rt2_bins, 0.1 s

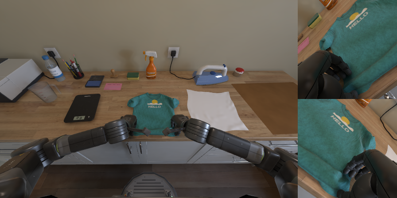R 349 -140 927, 0 1 -100, 99 11 0, 34, tips 15 22 125, 21 71 126, 4 72 125, -13 72 122, -28 74 109. L 349 84 927, 0 0 -100, -99 10 0, 34, tips 15 -22 124, 21 -70 125, 3 -72 125, -13 -72 122, -27 -74 110. Base. Head 0 48. Camera 69 -1 1480, 67 0 -74, 0 -100 0

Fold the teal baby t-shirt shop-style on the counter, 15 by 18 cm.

0 128 128 134 128 128 128 161 128 128 128 128 128 128 128 128 128 128 128 128 128 128 128 128 128 133 128 128 128 161 128 128 128 128 128 128 128 128 128 128 128 128 128 128 128 128 128 128 128 128
